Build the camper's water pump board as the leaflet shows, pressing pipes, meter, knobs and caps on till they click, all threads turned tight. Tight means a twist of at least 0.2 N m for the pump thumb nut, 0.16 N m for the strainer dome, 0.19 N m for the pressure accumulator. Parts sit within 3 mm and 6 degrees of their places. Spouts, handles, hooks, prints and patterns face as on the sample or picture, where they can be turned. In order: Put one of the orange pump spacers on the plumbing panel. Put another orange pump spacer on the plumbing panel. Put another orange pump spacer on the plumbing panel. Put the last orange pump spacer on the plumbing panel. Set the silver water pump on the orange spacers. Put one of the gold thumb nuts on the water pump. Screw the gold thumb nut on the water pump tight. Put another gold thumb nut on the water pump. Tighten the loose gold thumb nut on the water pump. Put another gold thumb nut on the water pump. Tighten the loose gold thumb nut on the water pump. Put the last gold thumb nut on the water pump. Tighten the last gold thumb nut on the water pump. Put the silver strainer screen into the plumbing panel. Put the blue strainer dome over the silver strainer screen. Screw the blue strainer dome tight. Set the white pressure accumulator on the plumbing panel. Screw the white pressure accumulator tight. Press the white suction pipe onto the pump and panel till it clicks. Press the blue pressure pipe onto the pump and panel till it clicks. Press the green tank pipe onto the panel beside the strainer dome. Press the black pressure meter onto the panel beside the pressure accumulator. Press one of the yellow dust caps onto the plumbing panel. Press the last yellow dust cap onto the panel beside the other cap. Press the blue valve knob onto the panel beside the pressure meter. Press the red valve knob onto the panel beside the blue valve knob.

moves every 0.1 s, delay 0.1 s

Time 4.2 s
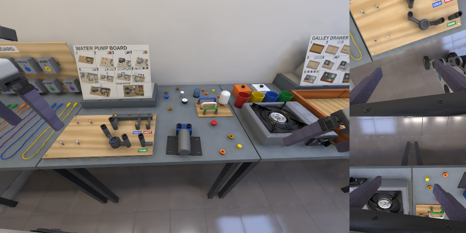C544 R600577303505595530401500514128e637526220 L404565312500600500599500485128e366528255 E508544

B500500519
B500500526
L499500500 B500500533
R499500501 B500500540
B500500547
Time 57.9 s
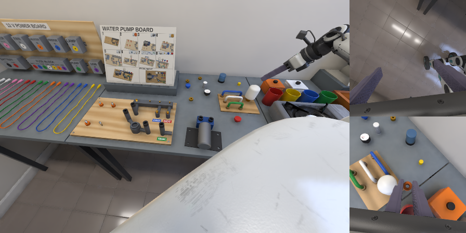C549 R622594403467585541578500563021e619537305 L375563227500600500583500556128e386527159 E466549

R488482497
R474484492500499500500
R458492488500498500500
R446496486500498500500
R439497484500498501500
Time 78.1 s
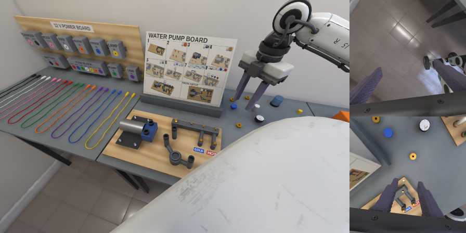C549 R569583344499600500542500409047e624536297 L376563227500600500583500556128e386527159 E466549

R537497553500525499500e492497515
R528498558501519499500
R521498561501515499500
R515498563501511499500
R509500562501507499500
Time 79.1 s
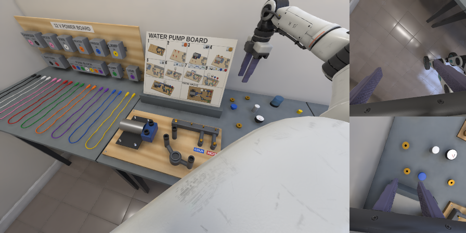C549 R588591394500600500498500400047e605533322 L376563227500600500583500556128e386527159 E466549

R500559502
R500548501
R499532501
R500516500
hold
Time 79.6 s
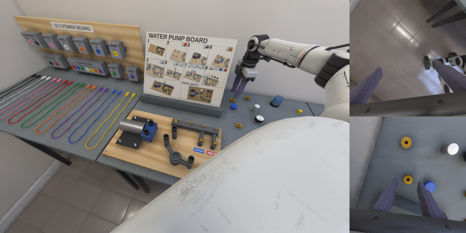C549 R587616394500600500498500400047e604538322 L376563227500600500583500556128e386527159 E466549

hold
hold
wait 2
R501500499
hold
hold
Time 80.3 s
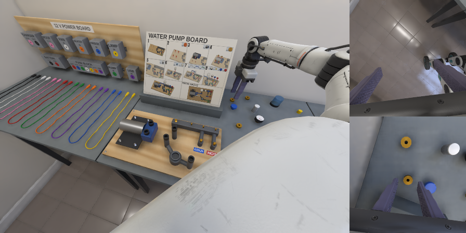C549 R588616394500600500498500400047e605538321 L376563227500600500583500556128e386527159 E466549

hold
R500509500
R500519500
R500522500
R500520500
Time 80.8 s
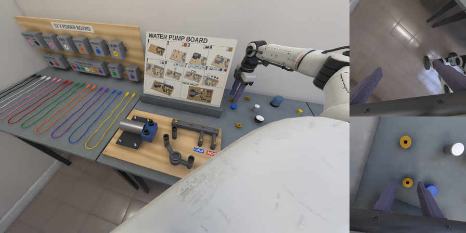C549 R588622394500600500498500400047e604539322 L376563227500600500583500556128e386527159 E466549

R499512500
R499504500
hold
R501500500500500500460
R501500500500500500460
R500500500500500500460
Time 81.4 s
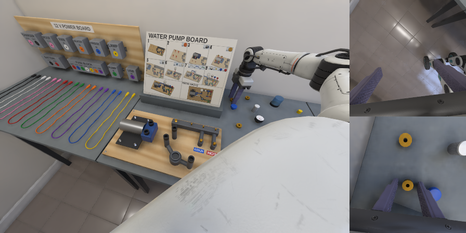C549 R588626394500600500498500400047e603541323 L376563227500600500583500556128e386527159 E466549

R500500500500500500467
hold
hold
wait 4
R500487500
R500471499500499500500
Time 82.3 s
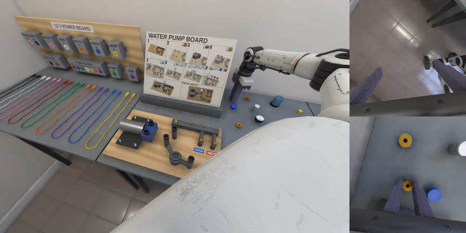C549 R588626394500600500498500400024e603541322 L376563227500600500583500556128e386527159 E466549

R499454497500498500500
R498442496500497500500
R499437496499496500500e504485497 Le501500500
R499436496499495500500
R498437495500495500500
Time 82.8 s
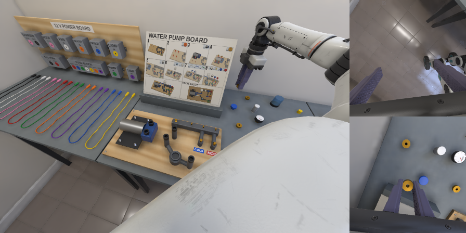C549 R587596393499600501504501400024e607535320 L376563227500600500583500556128e386527159 E466549

R498442493499494499500
R495457487499486499500
R491474479500477500500
R487486473500469500500
R484493470499464500500
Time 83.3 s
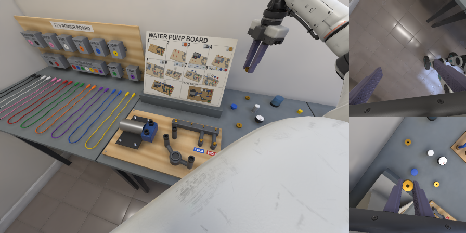C549 R584572385500600501532501405024e608531318 L376563227500600500583500556128e386527159 E466549

R481497470499463500500
R479499471499463500500
R478502473499462500500
R476505474499462501500
R474507476499463501500
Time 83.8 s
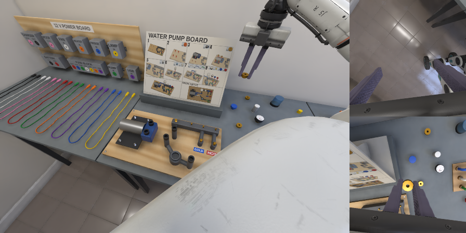C549 R573571369501600501587500451024e613533313 L376563227500600500583500556128e386527159 E466549

R472507478499463500500
R470508480499463500500
R468509481499463501500
R466509483500463501500
R465509484500463500500
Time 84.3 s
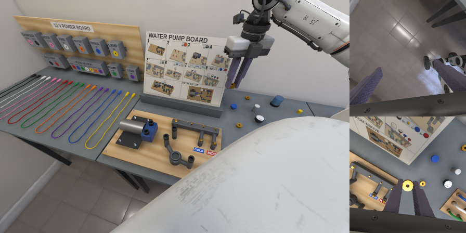C549 R557576357500600500598500521024e613533313 L376563227500600500583500556128e386527159 E466549

R462509486500463500500e485494514
R461510488499463500500
R459510490500463501500
R457512491500463501500
R455512492500463500500
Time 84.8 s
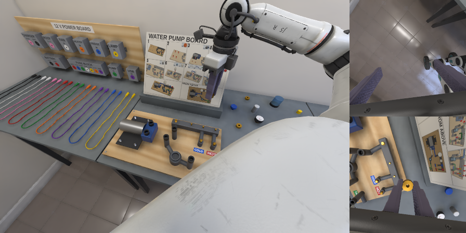C549 R535582350500600501559499580024e604532322 L376563227500600500583500556128e386527159 E466549

R454514494500463500500e466496522
R452514496500463501500
R450514498500463501500
R448516499500463500500
R446518501500463500500
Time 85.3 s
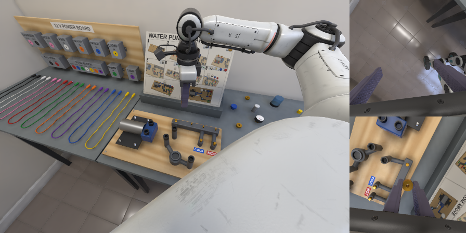C549 R508590348501600500491500600024e584530334 L376563227500600500583500556128e386527159 E466549

R443519503500463501500
R442520504500462501500
R441521506501463501500
R441522507501464501500
R441523508501465501500
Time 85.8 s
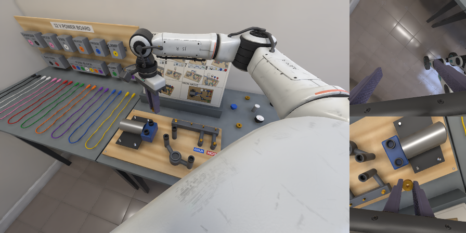C549 R476601349501600500428501569024e553535340 L376563227500600500583500556128e386527159 E466549

R444523509501468501500
R455519509501475501500
R470514507501483501500
R486507504501492501500
R497502502
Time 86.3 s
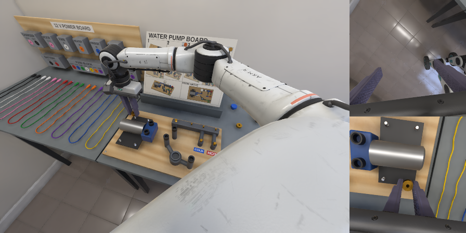C549 R452611353501600500404501528024e525540335 L376563227500600500583500556128e386527159 E466549

R500499502500500501500
hold
R501500501500500500500
R501500500500499500500
R500500500500491500500
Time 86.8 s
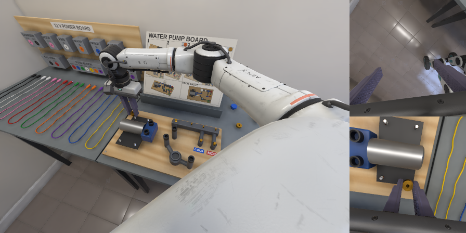C549 R452612353500600500404500527024e524540334 L376563227500600500583500556128e386527159 E466549

R500500501500482500500
R500500501500473499500
R500501501500466499500
R500501501500464500500
R500501500500467500500
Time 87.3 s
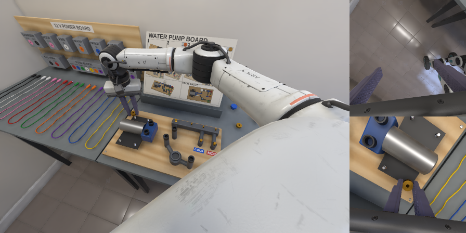C549 R452612354500600500402500480024e524540334 L376563227500600500583500556128e386527159 E466549

R500506500500477500500
R500511500500487500500
R500512500
R500511500
R500507500
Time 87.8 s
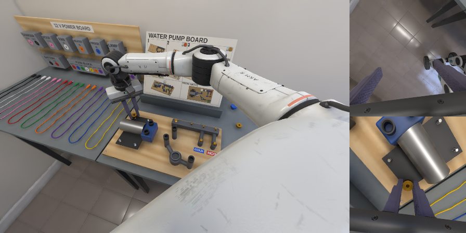C549 R452616354500600500412500452024e524542334 L376563227500600500583500556128e386527159 E466549

R500503500500500500500
hold
hold
R500503500500525500500
R500503500500550500500
R500503500500558500500
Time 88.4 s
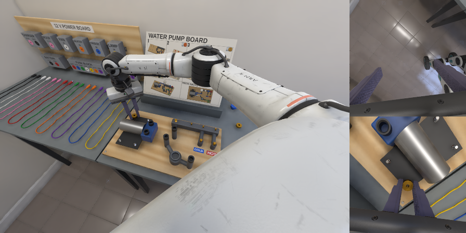C549 R451617354500600500406500465024e523543334 L376563227500600500583500556128e386527159 E466549

R500503500500559500500
R500503500500560500500
R500503500500560500500
R500503500500559500500e501498500
R500503500500559500500
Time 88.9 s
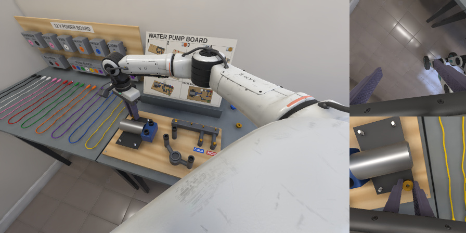C549 R451617354500600500428500569024e523543334 L376563227500600500583500556128e386527159 E466549

R500503500500560500500
R500503500500560500500
R500503500500559500500
R500503500501559500500
R500503500501560500500
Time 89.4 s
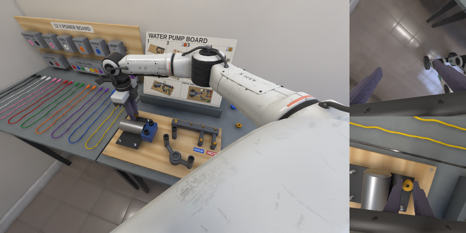C549 R452617354500600500530500595024e523543334 L376563227500600500583500556128e386527159 E466549

R500503500500560500500
R500503500500560500500
R500503500501560500500
R500503500500559500500
R500503500500559500500
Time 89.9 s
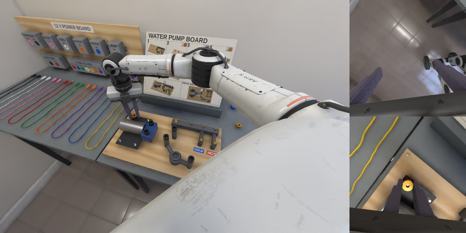C549 R451617354500600500599500513024e524544334 L376563227500600500583500556128e386527159 E466549

R500503500500560500500
R500503500500560500500
R500503500500559500500
R500503500500557500500
R500503500500547500500
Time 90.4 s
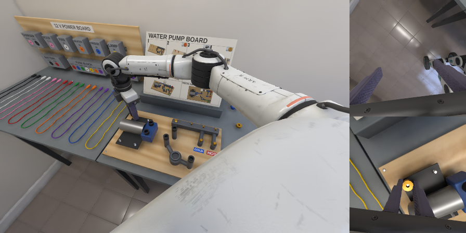C549 R451617354500600500555500416024e524544334 L376563227500600500583500556128e386527159 E466549

R500503500500534500510
R500503500500519500500
hold
hold
hold
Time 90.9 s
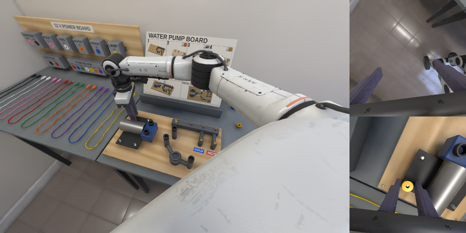C549 R452618354500600500505500400034e524545333 L376563227500600500583500556128e386527159 E466549

hold
R500499501500475500500
R500499501500450500500
R500500500500443500500
R500500499500442500500
R500500500500441500500
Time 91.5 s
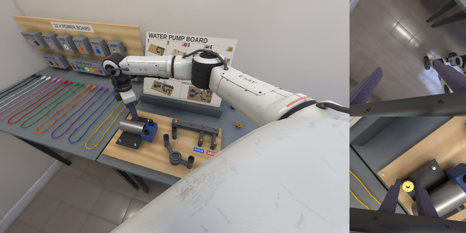C549 R452618354500600500560500420034e524545334 L376563227500600500583500556128e386527159 E466549

R500500500500442500500
R500500500500442500500
R500500500500441500500
R500500500500441500500
R500500500500442500500
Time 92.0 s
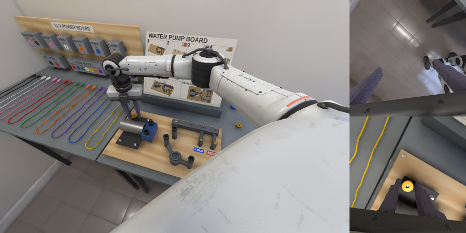C549 R452618354500600500598500520034e524544334 L376563227500600500583500556128e386527159 E466549

R500499500500442500500
R500499500500442500500
R500500500500442500500
R500500500500441500500
R500500500500441500500
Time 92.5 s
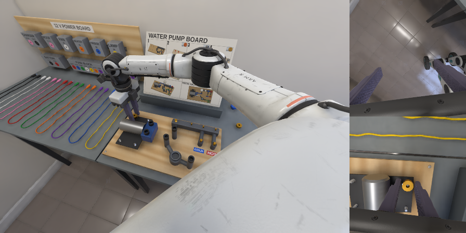C549 R452618354500600500525500597034e524543334 L376563227500600500583500556128e386527159 E466549

R500500500500442500500
R500500500500442500500
R500499500500442500500
R500499500500441499500
R500500500500441499500
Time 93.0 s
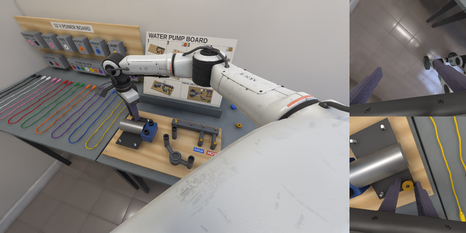C549 R452617354500600501424499565034e524543334 L376563227500600500583500556128e386527159 E466549

R500500500499442500500
R500500500499446500466
R500500500500466500500
hold
hold
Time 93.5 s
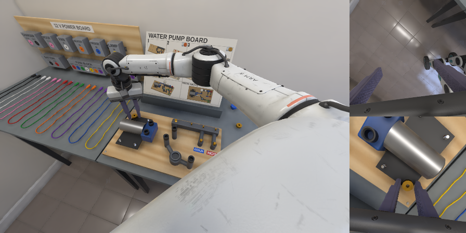C549 R452617354500600500403500474026e524542334 L376563227500600500583500556128e386527159 E466549

R500500500500504500500
R500500500500525500500
R500500500500548500500
R500500500500557500500
R500500500500558500500
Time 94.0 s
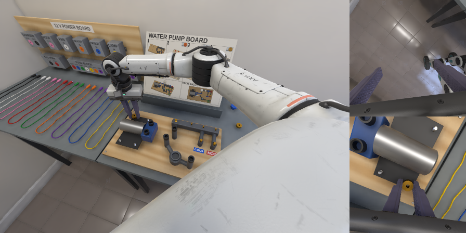C549 R452617354500600500401500510025e524543334 L376563227500600500583500556128e386527159 E466549

R500500500500558500500
R500500500500559500500
R500500500500559500500
R500500500500558500500
R500500500500558500500
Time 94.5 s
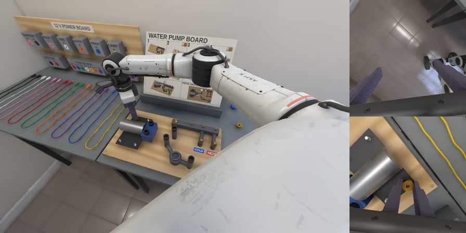C549 R452617354500600500466500594025e524543334 L376563227500600500583500556128e386527159 E466549

R500500500500559500500
R500500500500559500500
R500500500500559500500
R500500500500558500500
R500500500500558500500
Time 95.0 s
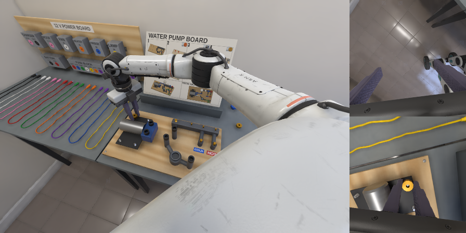C549 R452617354500600500570500571025e524544334 L376563227500600500583500556128e386527159 E466549

R500500500500559500500
R500501500500559500500
R500501500500559500500
R500501500500558500500
R500501500500558500500e501499500
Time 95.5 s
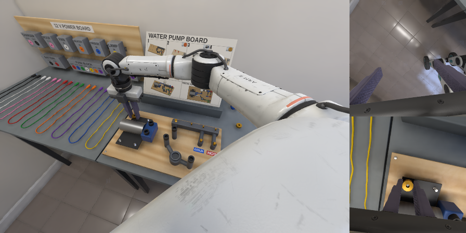C549 R452617354500600500594500467025e524545334 L376563227500600500583500556128e386527159 E466549

R500501500500559500500
R500501500500559500500
R500501500500554500510
R500500500500533500509
R500500500500512500500
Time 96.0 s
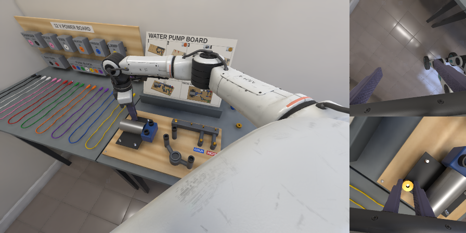C549 R452618354500600500514500401025e524545334 L376563227500600500583500556128e386527159 E466549

hold
hold
hold
hold
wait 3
R500500500500475500500
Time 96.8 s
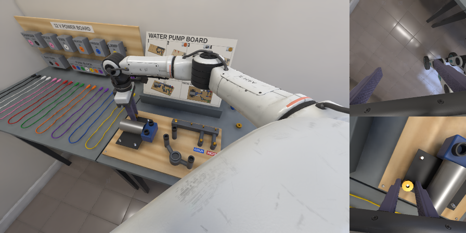C549 R452618354500600500504500400034e524545334 L376563227500600500583500556128e386527159 E466549

R500500500500450500500
R500500500500442500500
R500500500500441500500
R500501500500441500500
R500501500500442500500
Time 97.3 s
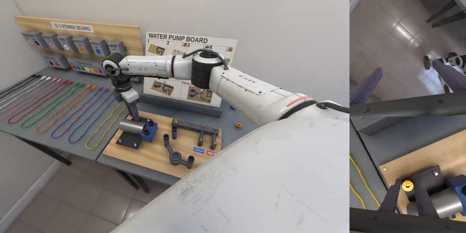C549 R452617354500600500576500435034e524544334 L376563227500600500583500556128e386527159 E466549

R500500500500442500500
R500500500500441500500
R500500500500441500500
R500500500500442500500
R500500500500442500500
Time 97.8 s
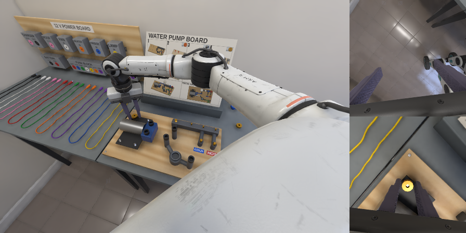C549 R452618354500600500591500541034e524544334 L376563227500600500583500556128e386527159 E466549

R500500500500442500500
R500500500500441500500
R500500500500441500500
R500499501500442500500
R500499500499442500500
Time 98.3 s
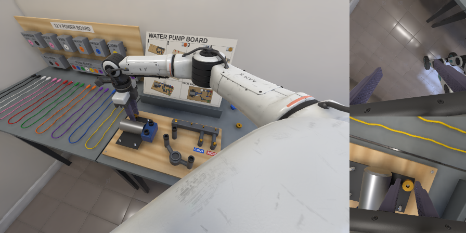C549 R452618354500600501503499600034e524543334 L376563227500600500583500556128e386527159 E466549

R500500500499441500500
R500500500500441500500
R500500500500442500500
R500500500500442500500
R500500500500441500500
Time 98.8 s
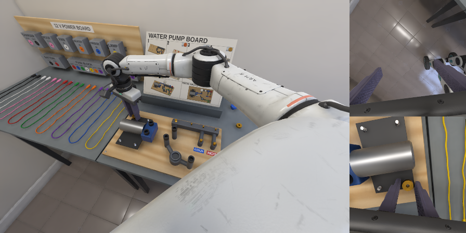C549 R452618354500600500411500546034e524543334 L376563227500600500583500556128e386527159 E466549

R500500500500445500466
R500500500500467500500
R500500500500489500500
hold
hold
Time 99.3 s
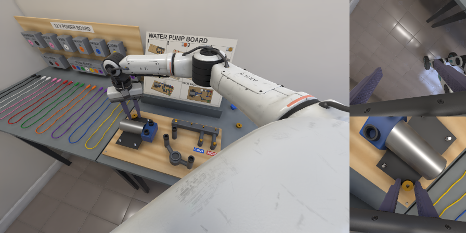C549 R452618354500600500404500473034e524543334 L376563227500600500583500556128e386527159 E466549

hold
R500500500500504500500
R500501500500525500500
R500501500500547500500
R500501500500557500500
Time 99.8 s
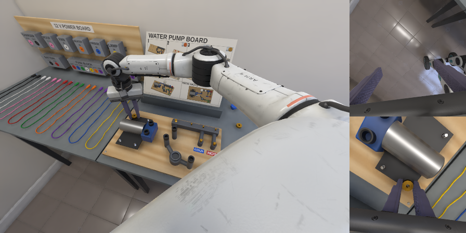C549 R452618354500600500401500489026e524543334 L376563227500600500583500556128e386527159 E466549

R500501500500559500500
R500501500500558500500
R500501500500558500500
R500501500500559500500
R500501500500559500500
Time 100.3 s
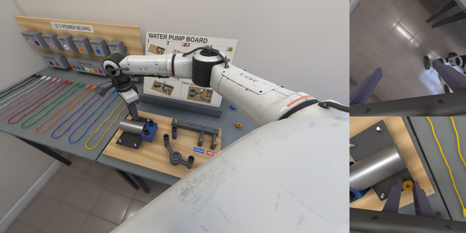C549 R452618354500600500446500584026e524543334 L376563227500600500583500556128e386527159 E466549

R500501500500558500500
R500501500500558500500
R500501500500559500500
R500501500500559500500
R500501500500559500500
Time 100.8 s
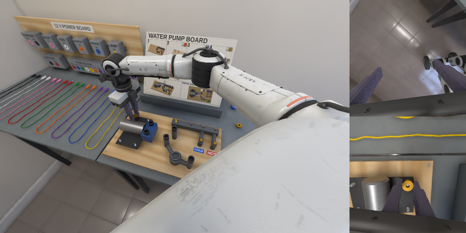C549 R452618354500600500552500585026e524544334 L376563227500600500583500556128e386527159 E466549

R500501500500559500500
R500501500500558500500
R500501500500558500500e501498500
R500501500500559500500
R500501500500559500500
